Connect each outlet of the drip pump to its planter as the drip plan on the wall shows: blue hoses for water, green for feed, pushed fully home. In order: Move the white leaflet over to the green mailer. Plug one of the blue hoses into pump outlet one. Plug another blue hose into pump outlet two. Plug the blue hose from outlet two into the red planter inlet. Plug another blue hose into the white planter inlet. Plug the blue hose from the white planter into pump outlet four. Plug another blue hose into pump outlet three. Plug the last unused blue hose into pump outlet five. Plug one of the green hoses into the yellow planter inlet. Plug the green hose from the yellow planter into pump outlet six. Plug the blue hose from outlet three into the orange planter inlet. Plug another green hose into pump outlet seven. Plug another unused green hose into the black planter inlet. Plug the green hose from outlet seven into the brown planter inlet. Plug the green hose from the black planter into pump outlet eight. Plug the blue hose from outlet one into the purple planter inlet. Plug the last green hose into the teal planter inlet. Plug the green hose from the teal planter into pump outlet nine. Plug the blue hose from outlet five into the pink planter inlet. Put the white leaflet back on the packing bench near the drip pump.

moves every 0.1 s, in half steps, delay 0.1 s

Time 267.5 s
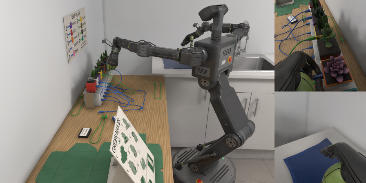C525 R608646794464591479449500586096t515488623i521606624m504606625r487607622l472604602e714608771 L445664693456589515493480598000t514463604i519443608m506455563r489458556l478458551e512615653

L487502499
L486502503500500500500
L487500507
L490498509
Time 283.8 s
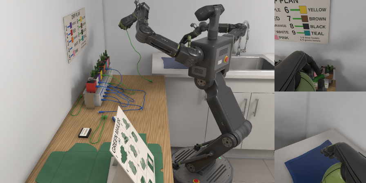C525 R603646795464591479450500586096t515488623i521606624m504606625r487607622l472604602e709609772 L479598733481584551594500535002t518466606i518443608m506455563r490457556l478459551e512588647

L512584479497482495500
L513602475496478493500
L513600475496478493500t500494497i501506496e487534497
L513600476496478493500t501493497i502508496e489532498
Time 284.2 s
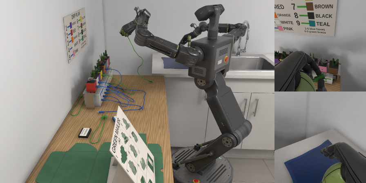C525 R603646795464591479450500586096t515488623i521606624m504606625r487607622l472604602e709609772 L481616729478586546588497547002t518466606i518443608m506455563r490457556l478459551e509596645

L515600476496478491500i501506496e488536503
L513600475494478491500t501495498i501505497e489540507
L508598473496478493500i501506497e491540504
L503600470496474493500i501505497
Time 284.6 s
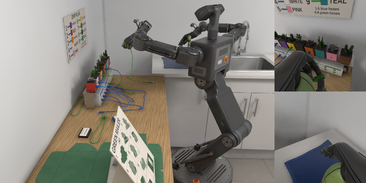C525 R603646795464591479450500586096t515488623i521606624m504606625r487607622l472604602e709609772 L483638724475588540579494561002t518466606i519443608m506455563r490457556l478459551e506605646

L497598468498470492500
L489596463499468494500
L480592459499466496500
L474590457501462498500e496544501
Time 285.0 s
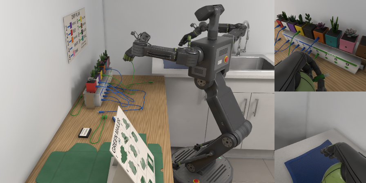C525 R603646795464591479450500586096t515488623i521606624m504606625r487607622l472604602e709609772 L482660717471590532562492578002t518466606i518443608m506455563r490457556l478459551e504615646

L471588455502460500500e498540499
L469588456502460500500e500542500
L466584459501462498500e501546504
L457568465501468498500e502544501
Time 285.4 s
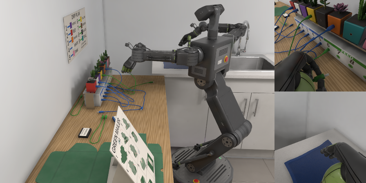C525 R603646795464591479450500586096t515488623i521606624m504606625r487607622l472604602e709609772 L475680708464590524537490593002t518466606i518443608m506455563r490457556l478459551e504625646

L451550472502476500500i501506497e503530503
L446534480500482502500
L447524486500486500500t501493497
L467512489500492500500t501492496i502508496
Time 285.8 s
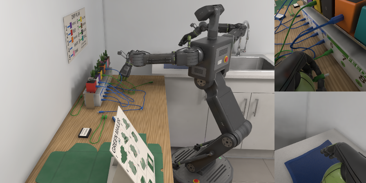C525 R603646795464591479450500586096t515488623i521606624m504606625r487607622l472604602e709609772 L464690702460590517520490598002t518466606i518443608m506455563r490457556l478459551e505630648

Lt501491496i502509495
Lt501492497i501508496
Lt500495498i500505497
R501498498 Lt501495498
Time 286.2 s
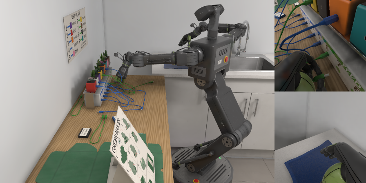C525 R603646795464591479450500586096t515488623i521606624m504606625r487607622l472604602e709609772 L461691702460590516518490598001t518465606i518443608m506455563r490457556l478459551e505630648

hold
L500498500
L500496502
hold
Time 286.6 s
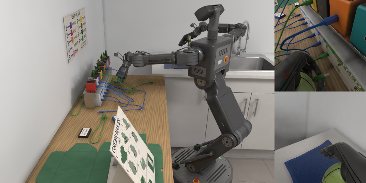C525 R603646795464591479450500586096t515488623i521606624m504606625r487607622l472604602e709609772 L461691702460590516518490598002t518466606i518443608m506455563r490457556l478459551e505630649

hold
hold
L491500498502492500500
L482500500501486498500
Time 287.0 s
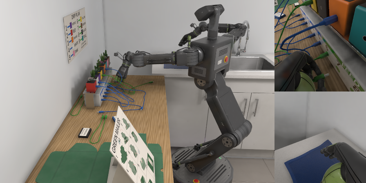C525 R603646795464591479450500586096t515488623i521606624m504606625r487607622l472604602e709609772 L460691702460590516515489598002t518466606i518443608m506455563r490457556l478459551e505630650

L476500502499486496500
L478500501500488498500
L484498500500492500500
L489496498
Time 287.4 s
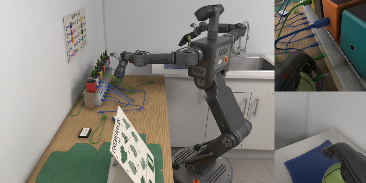C525 R603646795464591479450500586096t515488623i521606624m504606625r487607622l472604602e709609772 L455692703460591512506490599002t518466606i518443608m506455563r490457556l478459551e507631655

L494490499
L496488501
L498498499
L497508495
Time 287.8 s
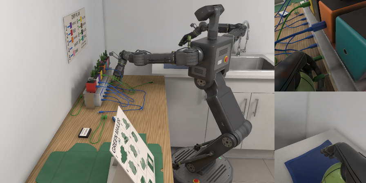C525 R603646795464591479450500586096t515488623i521606624m504606625r487607622l472604602e709609772 L454691703460591512506490599002t518466606i518443608m506455563r490457556l478459551e507631656

L495506495500498500500t501494497i501506497
L493496497t501493497i501507497
Lt501494497i501506497
Lt501493497i501507496
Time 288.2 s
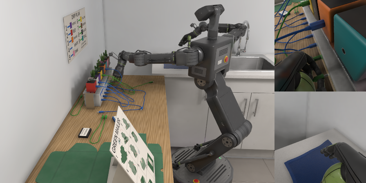C525 R603646795464591479450500586096t515488623i521606624m504606625r487607622l472604602e709609772 L454691703460591511505490599002t517465606i518443608m506455563r490457556l478459551e507631657

Lt502492496i502508495
Lt502491496i502509495
L498498499502498500500t502487494i502512493
L494498499502492500500t503480489i504519488m500501501r500500501
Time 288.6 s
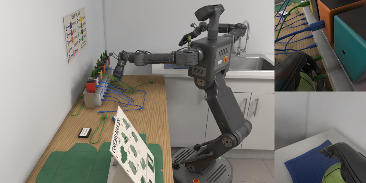C525 R603646795464591479450500586096t515488623i521606624m504606625r487607622l472604602e709609772 L454691703460591511505490599001t517465606i521443608m506455563r490457556l478459551e507631657

L490498500500486500500t503477485i502522483
L488498503500488500500
L488498501500492500500i504523483m500499499r499500499
L487498499
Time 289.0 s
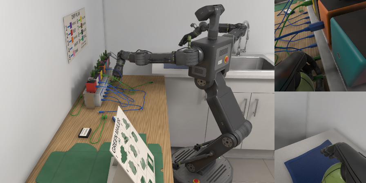C525 R603647795464591479450500586096t515488623i521606624m504606625r487607622l472604602e709609772 L452691704459591508497490599000t514464605i519443608m507455563r490457556l478459551e509632662

L487498497500498500500
L485496497
L483496498
L481496498
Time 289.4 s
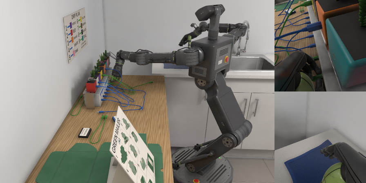C525 R604646795464591479450500586096t515488623i521606624m504606625r487607622l472604602e709608772 L451691704460591507496490599000t513463605i518442608m506455563r489457556l478459551e510632664

L481494498
L487492499
L491492498
L497494497502506501500
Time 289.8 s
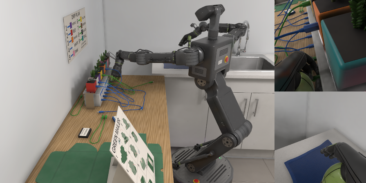C525 R603646795464591479450500586096t515488623i521606624m504606625r487607622l472604602e709608772 L450691704460591507496490599000t513463605i518442609m506455563r489457556l478459551e511632665

L505496495502510501500t506483490i504519488
L507496494t501494497i501507497
L505496495500504500500t499501499i500499500
L503496497t498503500i499496500
